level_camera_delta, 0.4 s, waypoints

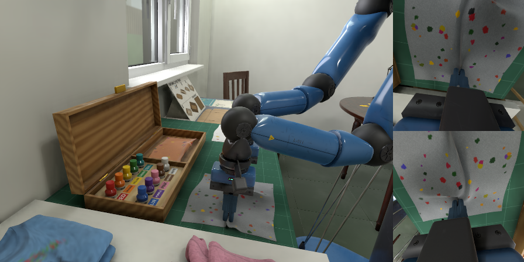R 138 376 653, -1 100 0, -98 -1 22, 2. L 93 377 498, -1 100 0, 98 1 -22, 2. Base. Camera 391, 1 33 95, 100 -4 0

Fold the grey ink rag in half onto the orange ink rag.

R496457501504500514498 L498458499503500514501 B500500500
